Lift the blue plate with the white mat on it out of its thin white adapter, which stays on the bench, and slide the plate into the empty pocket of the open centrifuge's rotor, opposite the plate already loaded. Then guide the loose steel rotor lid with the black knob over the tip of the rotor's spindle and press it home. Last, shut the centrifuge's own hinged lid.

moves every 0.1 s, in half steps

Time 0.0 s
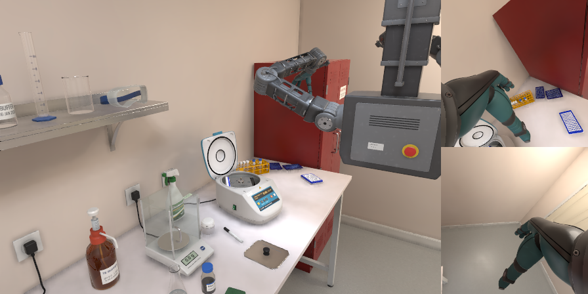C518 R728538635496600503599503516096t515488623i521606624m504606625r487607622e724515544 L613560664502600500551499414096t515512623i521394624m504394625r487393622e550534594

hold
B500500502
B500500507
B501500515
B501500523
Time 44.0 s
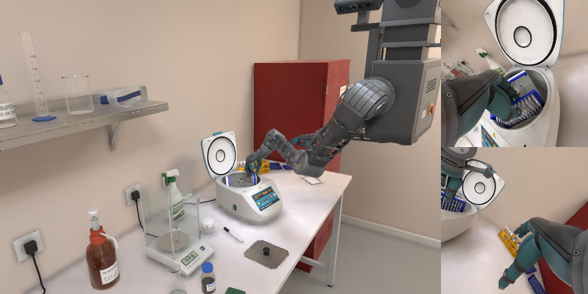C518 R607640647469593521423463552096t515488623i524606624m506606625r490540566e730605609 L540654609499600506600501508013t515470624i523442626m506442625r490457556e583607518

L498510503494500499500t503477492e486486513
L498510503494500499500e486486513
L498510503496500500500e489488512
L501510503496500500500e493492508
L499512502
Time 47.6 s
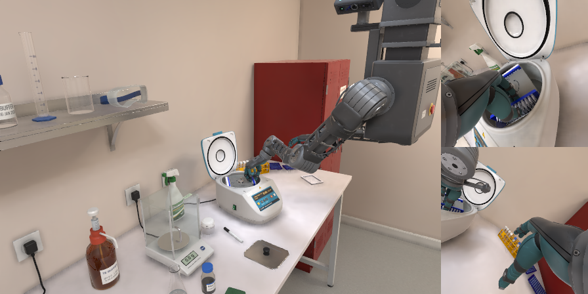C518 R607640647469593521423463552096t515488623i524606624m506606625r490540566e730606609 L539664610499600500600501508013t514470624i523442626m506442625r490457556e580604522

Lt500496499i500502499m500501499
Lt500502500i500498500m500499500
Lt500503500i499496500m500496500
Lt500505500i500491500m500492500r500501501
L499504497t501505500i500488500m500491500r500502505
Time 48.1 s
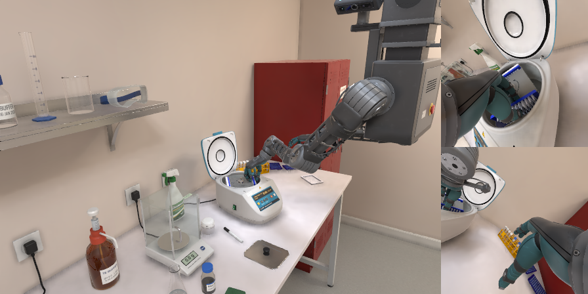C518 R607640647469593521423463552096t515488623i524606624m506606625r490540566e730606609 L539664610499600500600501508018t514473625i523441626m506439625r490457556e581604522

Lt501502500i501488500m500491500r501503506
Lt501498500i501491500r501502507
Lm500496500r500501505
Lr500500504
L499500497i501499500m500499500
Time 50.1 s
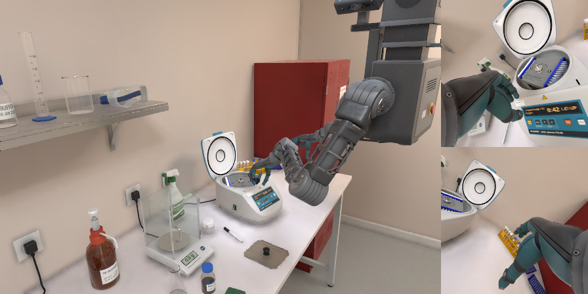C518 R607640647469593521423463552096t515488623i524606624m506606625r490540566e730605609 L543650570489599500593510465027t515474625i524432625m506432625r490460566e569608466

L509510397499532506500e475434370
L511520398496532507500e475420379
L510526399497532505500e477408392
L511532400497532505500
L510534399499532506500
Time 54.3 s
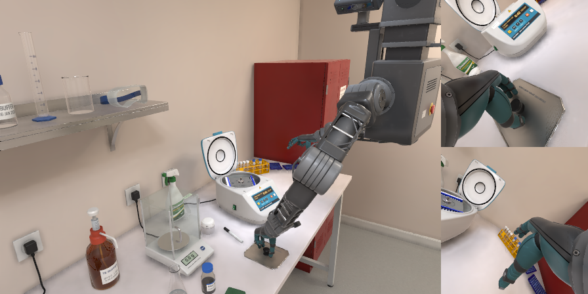C518 R607640647469593521423463552096t515488623i524606624m506606625r490540566e730605609 L542697506500600500544501410052t515487624i524420625m506420625r490460566e562577429

L502502497
L501502498499498497500i500505500m500504500
Lt500496500i500505500m500504500
L500500500500500500500t500496500i500505500m500504500
Li500505500m500504500
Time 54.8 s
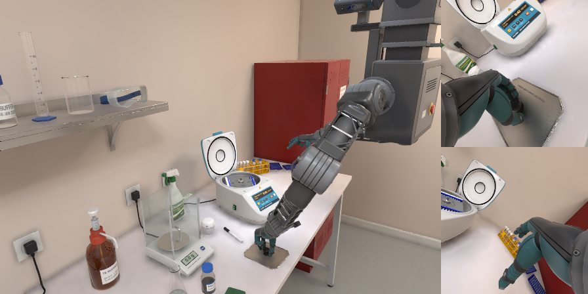C518 R607640647469593521423463552096t515488623i524606624m506606625r490540566e730605609 L542697506501600500545499411038t515480624i524428625m506426625r490460566e562577429

L500500500t500496500i500505500m500504500
Lt500496500i500504500m500504500
Li500505500m500504500
Lt500496500i500505500m500504500
Lt500496500i500505500m500504500
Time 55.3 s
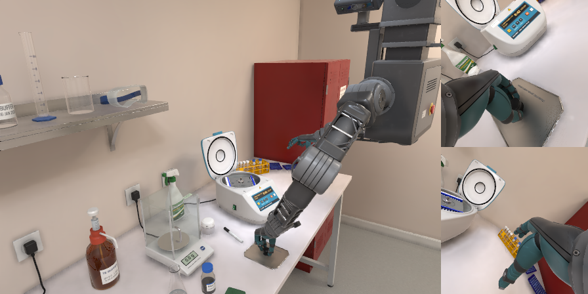C518 R607640647469593521423463552096t515488623i524606624m506606625r490540566e730605609 L542697506501600500545499410026t515475624i524435625m506432625r490460566e562577429

Lt500496500i500505500m500504500
Lt499501500i500505500m500504500
Li500501500m500504500
L500494500i500499500m500504501
L500486500502500501500m500504501
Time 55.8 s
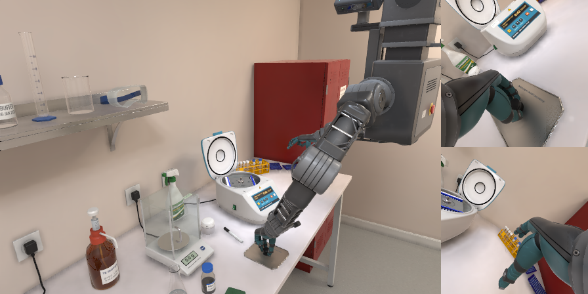C518 R607640647469593521423463552096t515488623i524606624m506606625r490540566e730605609 L542697506501600500545500410022t515475624i524439626m506438625r490460566e562577429

L499474502t500496500i500502500m500500499
L499464506500498500500t501491498i499505499m500502498r500500499
L492446521500494500500t501489497i499506498m500503497r500500497
L492434534500488500500t501489497i499506498m500504498
L491426548498484499500t501489498i499507498m500505498r500500497
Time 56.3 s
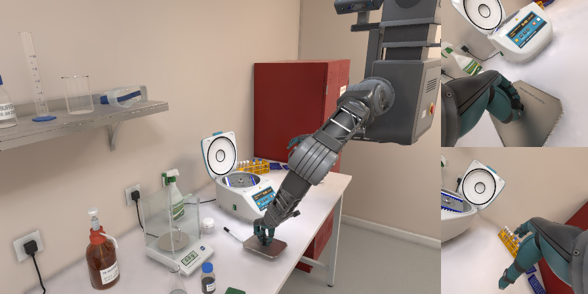C518 R607640647469593521423463552096t515488623i524606624m506606625r490540566e730605609 L541685510500600500549500413019t515472624i524439625m506439625r490460563e558569428

L489422559498482499500t501488498i499507498m500506498r500500497
L486416564500480500500t501487497i499508498
L488416565500478500500r500500497
L487416566500478500500r500500497
L485418570500478500500
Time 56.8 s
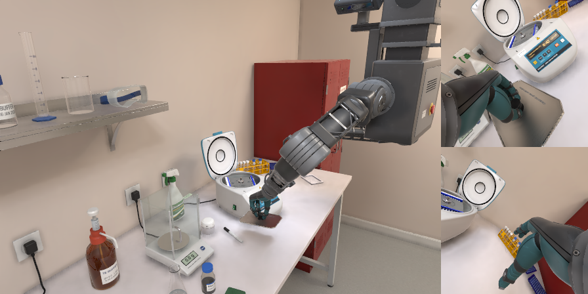C518 R607640647469593521423463552096t515488623i524606624m506606625r490540566e730605609 L538664526501600499564499423018t515472624i524439626m506439625r490460559e553565431

L484426572502478501500m500506497r500499498e486520529
L484436576502476501500e485534538
L483452585500472500500
L484468592500470500500r500499499
L482484598500470500500
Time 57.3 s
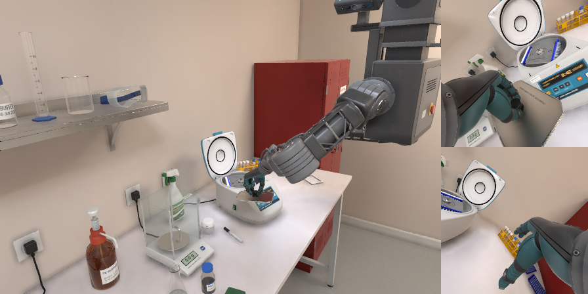C518 R607640647469593521423463552096t515488623i524606624m506606625r490540566e730606609 L535650544501600500578499438018t515472624i524439626m507439625r490459557e550577443

L479494601500468500500
L480496595500470500500r499499499
L484498581501474503500
L489498556501482503500
L493500535500488500500
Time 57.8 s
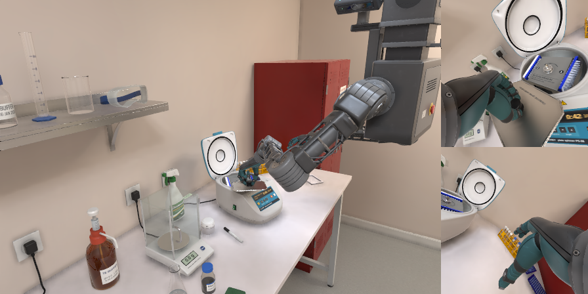C518 R607640647469593521423463552096t515488623i524606624m506606625r490540566e730606609 L530649569501600500592499461018t515472624i524439626m507439625r489457556e552593467

L495500516500494500500
hold
hold
hold
hold
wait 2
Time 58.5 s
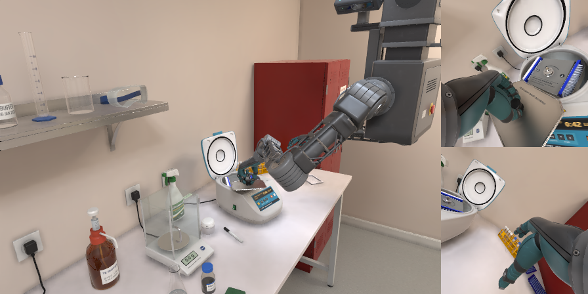C518 R607640647469593521423463552096t515488623i524606624m506606625r490540566e730605609 L529649571501600500593499463018t515472624i524439626m507439625r489457556e552595469

L498500511
L496500523502498501500
L491500543e498504540
L488502558504498500500
L483502569504496500500t502487497i498508497
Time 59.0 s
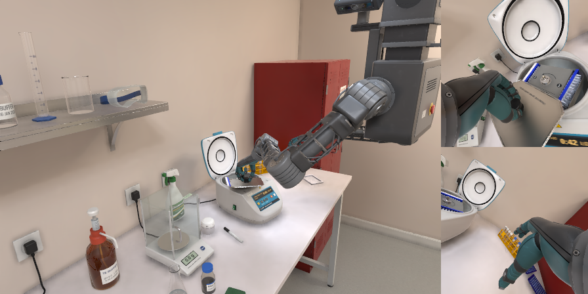C518 R607640647469593521423463552096t515488623i524606624m506606625r490540566e730605609 L527649580500600502593500465018t515472624i524439626m507439625r489457556e552596477

L486502573504496500500
L487502575504496500500
L485502574504496500500
L483502573504498500500
L485502570506498501500
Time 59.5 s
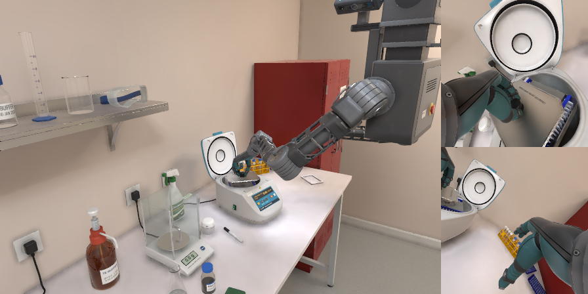C518 R607640647469593521423463552096t515488623i524606624m506606625r490540566e730605609 L523650600501600505594501467018t515472624i524440625m506439625r489457556e555597496

L487508559506496501500
L491514543
L495518525
L497518510e500496512
L499518502
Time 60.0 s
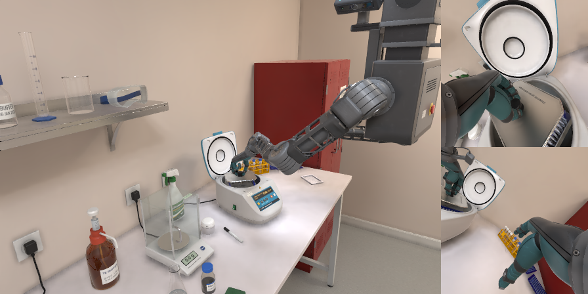C518 R607640647469593521423463552096t515488623i524606624m506606625r490540566e730605609 L522654608500600507595502469018t515472624i524440625m506439624r489457556e558596506

L498512499
hold
hold
hold
L500500500
L500502500
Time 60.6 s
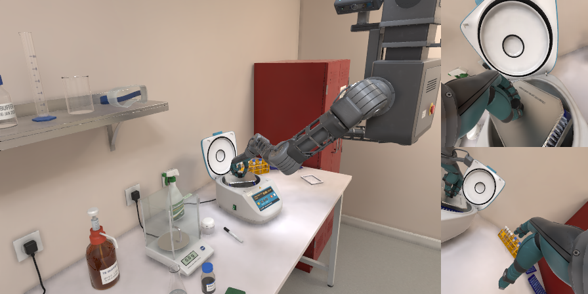C518 R607640647469593521423463552096t515488623i524606624m506606625r490540566e730605609 L522656608500600507595502469018t515472624i524440625m506439624r489457556e558597506

L500506500
L500508500
L500510500
hold
hold
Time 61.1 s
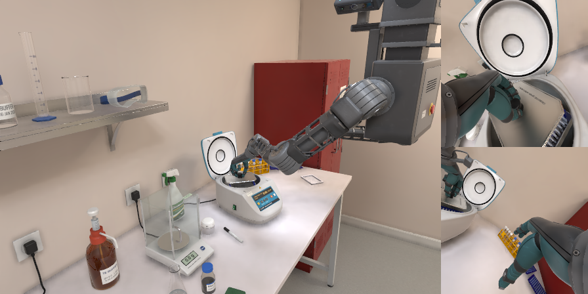C518 R607640647469593521423463552096t515488623i524606624m506606625r490540566e730605609 L522656608500600508595502469017t515472624i524440625m506440624r489457556e558597506

hold
L502504497
hold
L501504498
L499502502
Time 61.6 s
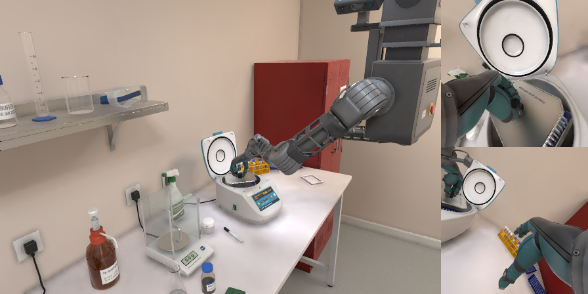C518 R607640647469593521423463552096t515488623i524606624m506606625r490540566e730606609 L522656608500600508595502469017t515472624i524440625m506439624r489457556e558597506

hold
L500500500t502487496i499506498m499504499
L502498501
L501502503
L500504504
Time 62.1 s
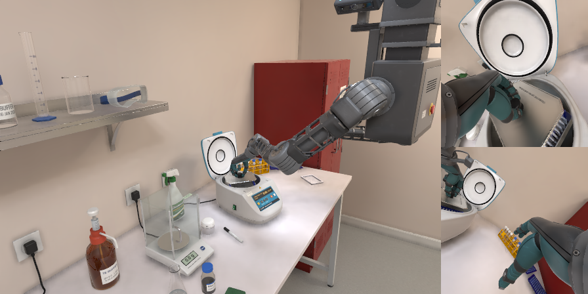C518 R607640647469593521423463552096t515488623i524606624m506606625r490540566e730606609 L522656609500600507595502469017t515471624i524440625m506439625r489457556e559597507

L501504503
L500506500
hold
L500508500
L501508498
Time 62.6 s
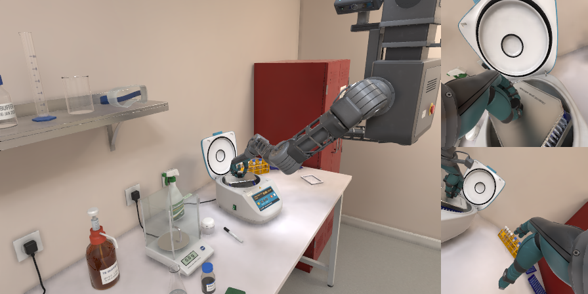C518 R607640647469593521423463552096t515488623i524606624m506606625r490540566e730605609 L521656609500600508595502469017t515471624i524440625m505439624r489457556e559597507

L501508498
L501510498
L501510498499500497500
L501512498
L501514498498500496500
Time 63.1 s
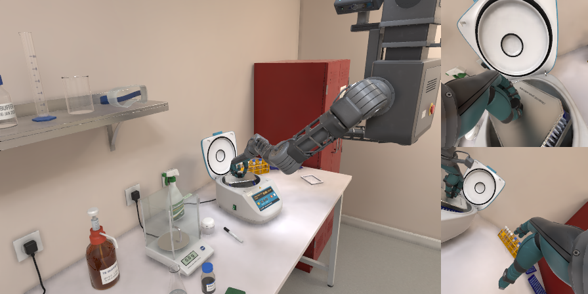C518 R607640647469593521423463552096t515488623i524606624m506606625r490540566e730605609 L522657609501600508595501469017t515471623i524440625m505439624r489457556e559597507

L503516499
L504518498498500496500t501488498i498507498
L504520498496500495500
L502522497496500495500
L503524495496500495500
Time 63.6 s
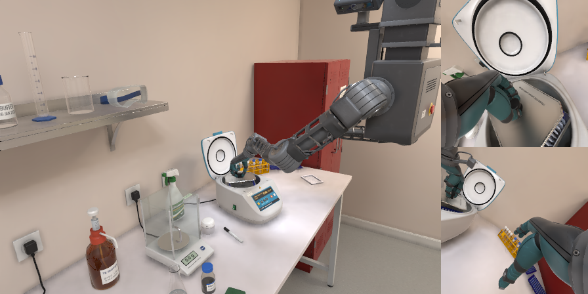C518 R606640647469593521423463552096t515488623i524606624m506606625r490540566e730605609 L522657609505600505595497469016t514471624i523441625m505440624r489457556e559596509

L505528491494500494500
L507530492494500494500
L507532492492500493500
L508534491493500492500
L510538490494500494500
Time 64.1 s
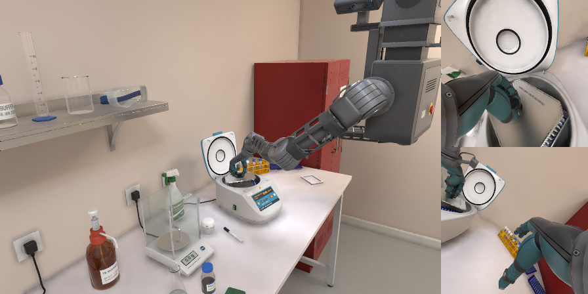C518 R606640648469593521423462552096t515488623i524606624m506606625r490540566e730605609 L522657609510599502594491469016t514471624i523441625m505439624r489457556e559595511

L511540488
L511542488497500498500
L512544486
L515544486
R505502499500500500500 L515544486497500501500
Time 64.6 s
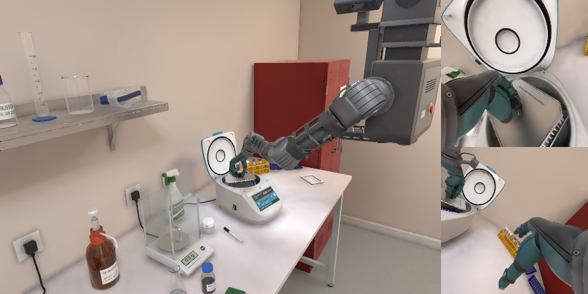C518 R606640648469593521423462552096t515488623i524606624m506606625r490540566e730605609 L522657609511599501594489468015t513470623i523441625m505439624r489457556e559595512

hold
L512534486
L511526485
L510520487
L509516489
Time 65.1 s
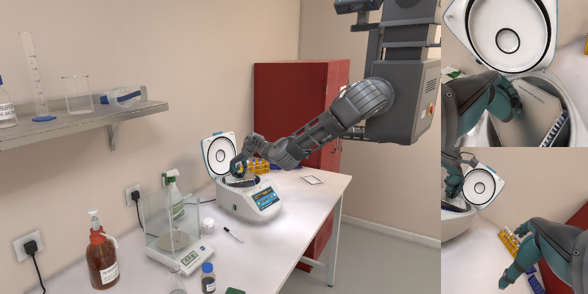C518 R607640648469593521424462552096t515488623i524606624m506606625r490540566e730606609 L522657609511599500594490468016t515469623i524439626m505438625r489457556e559595511

L508514491
L508512491
L507512492
hold
L502500501
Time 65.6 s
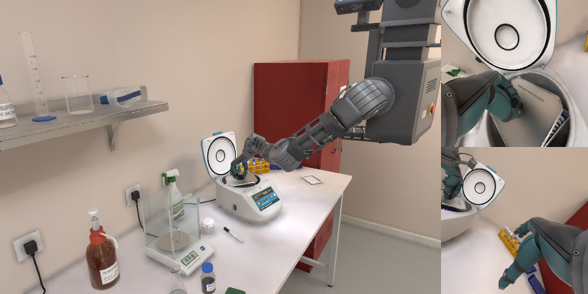C518 R607640647469593521423462552096t515488623i524606624m506606625r490540566e730606609 L523659608511599499594489468017t515470624i524440625m505438625r489457556e559595511

L498496503t501488496i499507498
L498498499
L500502500
L501508498499500502500
L503514499
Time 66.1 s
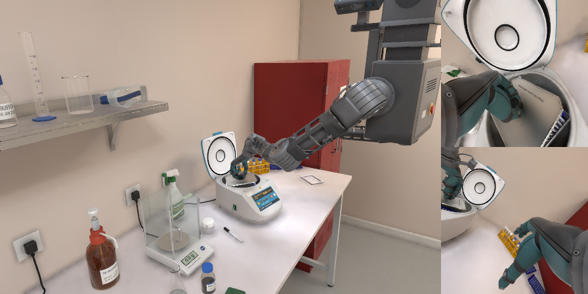C518 R607640647469593521423462552096t515488623i524606624m506606625r490540566e730605609 L523659608511599499594490468016t515470624i524440625m505438625r489457556e559595511

L503514499502500501500
L500512500502500501500
L501514498501500503500
L501516498501500503500i499504499
L504518498502500504500
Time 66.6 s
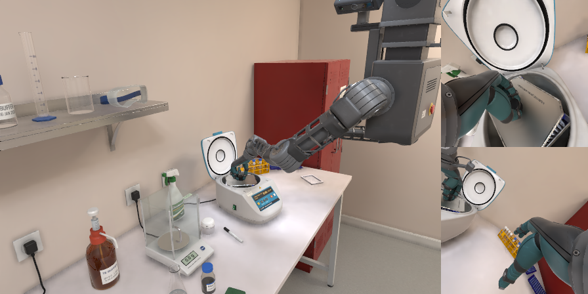C518 R607640647469593521423462552096t515488623i524606624m506606625r490540566e730605609 L523660608507600502595494468017t514473624i524442625m505440624r489457556e560596510

L505522496501498505500m501502499
L505524496501498505500
L506526494501500505500i499504499m501504499
L506530494
L506530494498500499500
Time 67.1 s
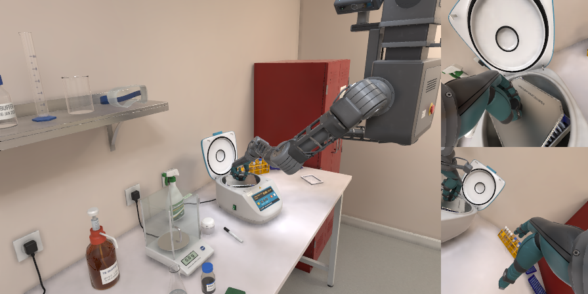C518 R606640647469593521423462552096t515488623i524606624m506606625r490540566e730605609 L523661608503600504595499468017t513473624i523443625m506440624r489457556e561597509

L506534494497500494500
L507536492496500491500
R503500499 L509538489495500488500
L511540488495500488500
L505502499499500502500
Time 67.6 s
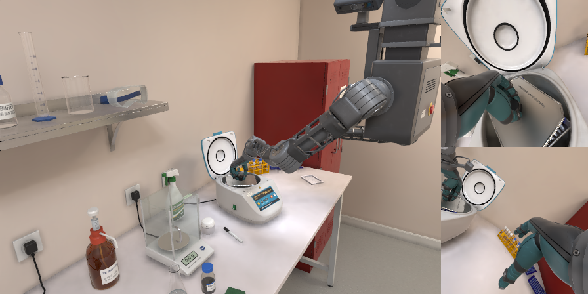C518 R606640648469593521424462552096t515488623i524606624m506606625r490540566e730606609 L522661609509600504594493468017t513475624i523444624m506441623r489457556e560597510

L506502497500500504500
hold
L501504503t502487497i499505498
hold
hold
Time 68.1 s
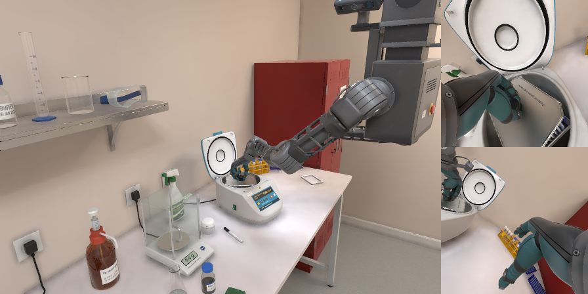C518 R607640647469593521423462552096t515488623i524606624m506606625r490540566e730606609 L523661608507600503595495468017t513473624i523443624m506440624r489457556e560597509

L501502503
L502500501
L501498503
L501496503m499506498
L501494503
L499492502
L499490502
L499488502
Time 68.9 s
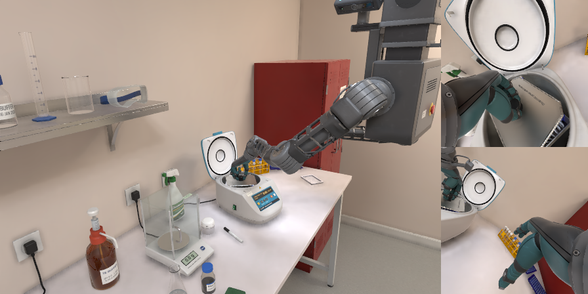C518 R607640647469593521423462552096t515488623i524606624m506606625r490540566e730606609 L523660608507600503595495468017t514472624i524442625m506439625r489457556e560597509

L498488503
L499498502
Lt501488497i499507497m500508496
L499498502
R499500502
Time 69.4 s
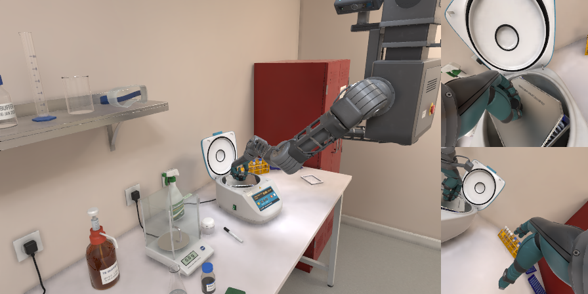C518 R607640647469593521423462552096t515488623i524606624m506606625r490540566e730605609 L523660608507600504595495468017t514473624i524442624m506440624r489457556e560597509

hold
hold
L499498502500500500500
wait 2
L500498500
L499498502t500490498i499504499m500506498
Lt500496499i499502499m500502499
Lt500501500i500499500m500499500
Lt501502500i500497500m500497500
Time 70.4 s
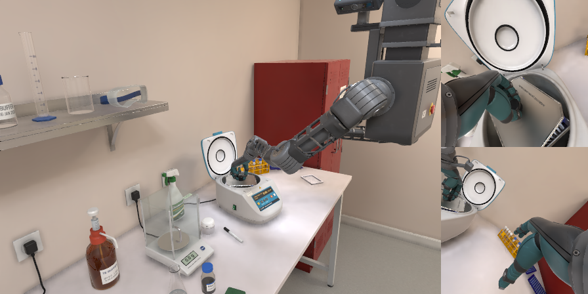C518 R607640647469593521423462552096t515488623i524606624m506606625r490540566e730605609 L523660608507600504595495468019t513474624i524442624m506439624r489457556e560597509

Lt501504500i500495500m500495500
L500498500t501513500i501483501m500484501r500502504
Lt502526499i500473502m500475501r500501505
Lt501520500i500474501m500477501r500500506
Lt501511500r501501506
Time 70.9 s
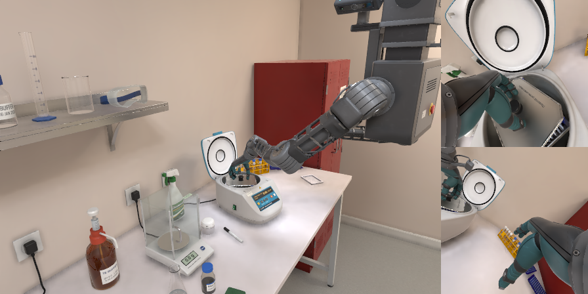C518 R607640647469593521423462552096t515488623i524606624m506606625r490540566e730605609 L523660609507600504595495468058t515492625i524420626m506419626r489458560e560597509

Lt500501500
Lm501497500r501502504
hold
L500500500m501497500r500500501
L500494500
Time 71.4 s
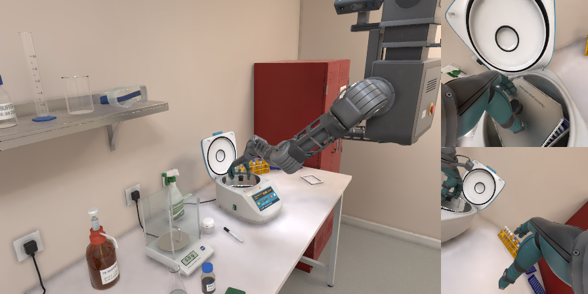C518 R607640647469593521423462552096t515488623i524606624m506606625r490540566e730606609 L523660609507600504595495468072t515497624i524410626m507410625r490460566e560597509

L500484500
L499468502m500500499
L498452503500502500500m500501500
L495434509501508503500
L491418511503512506500
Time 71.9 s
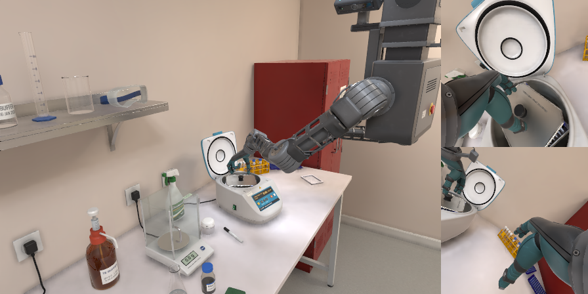C518 R607640647469593521423462552096t515488623i524606624m506606625r490540566e730605609 L522650609506600504594496466073t515497624i524410626m507409625r490460566e558595508

L487406518503518511500
L484400523504524514500e470468496
L482396527505526515500e467462497
L481394526505526515500
L482394527505528515500
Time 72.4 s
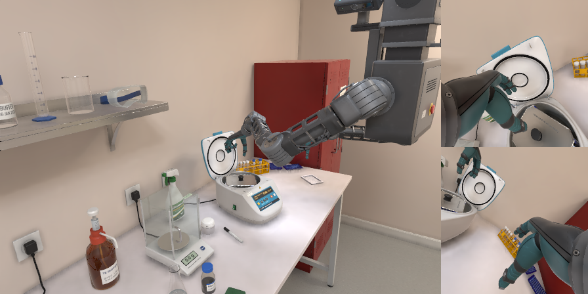C518 R607640647469593521423462552096t515488623i524606624m506606625r490540566e730605609 L518624615495600508585508448073t515497624i524410626m507409625r490460566e551587507

L482394527505528515500
L483404522505524512500
L484414521505522512500
L488436516504516509500
L492458509501510505500
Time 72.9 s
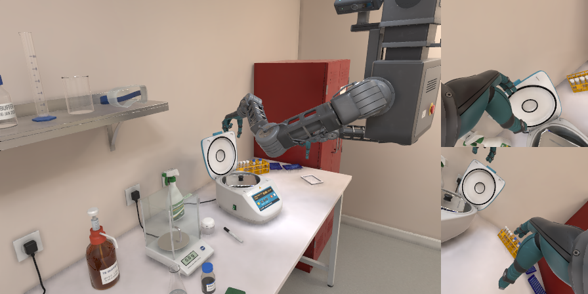C518 R607640647469593521423462552096t515488623i524606624m506606625r490540566e730605609 L513602621487598514571519432073t515497624i524410626m507409625r490460566e546579509

L497480505501506503500
hold
hold
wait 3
Lt500501500i500498500
Lt500505500i499493500m499496500r500502510
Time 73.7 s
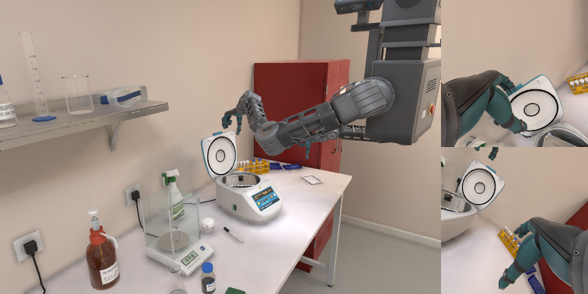C518 R607640647469593521423462552096t515488623i524606624m506606625r490540566e730605609 L513598622485598515568521430073t515497624i524410626m507409625r490460566e545578509

Lt500510499i498492500m498491500r499495533
Lt500513499i497487499m498487500r497464553
Lt500510499m498488500r499437544
Li499494499r501447524
Lr497466503
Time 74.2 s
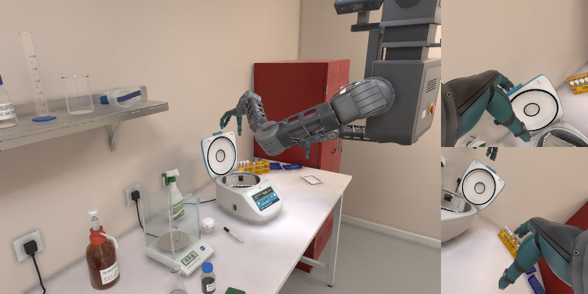C518 R607640647469593521423462552096t515488623i524606624m506606625r490540566e730605609 L513598622485598515568521430096t515511623i521394624m504394626r489404624e545578509

Lr499485498
hold
L490496510t500501500
L477492524498502499500e499478525
L464494539e502468545
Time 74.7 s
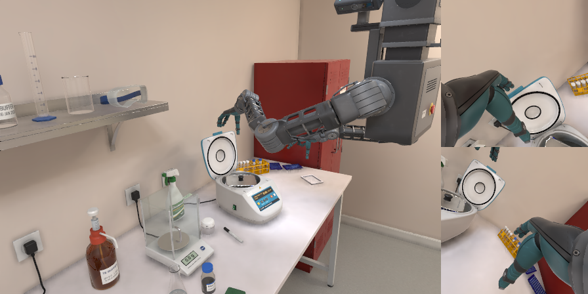C518 R607640647469593521423462552096t515488623i524606624m506606625r490540566e730605609 L510597625486598514568520429096t515513623i521394624m504393626r488393621e545576511

L456500548499502497500
L457514547
L464526539500500500500
L475542523
R500500500 L489548512
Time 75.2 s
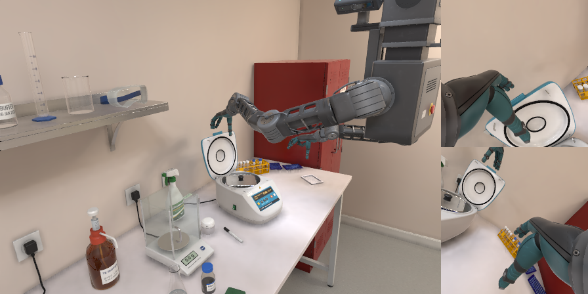C518 R607640647469593521423462552096t515488623i524606624m506606625r490540566e730606609 L501604635487598514568519429096t515512623i521394624m504393626r488393621e549570523

L496552502
L503550499
L508542491
L513530485502500501500
L520512477
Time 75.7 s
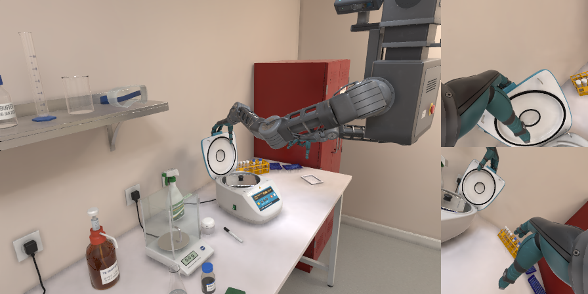C518 R606640648469593521423462552096t515488623i524606624m506606625r490540566e730605609 L502613633486598515567520429096t515512623i521391623m504393626r488393621e551576522

L532504468502500501500
R501502498 L546500453501500503500i500504502
L557502441501500503500i500505502e483532426
L563506435502500504500i500507503e486530420
L564512433503500502500m500501500
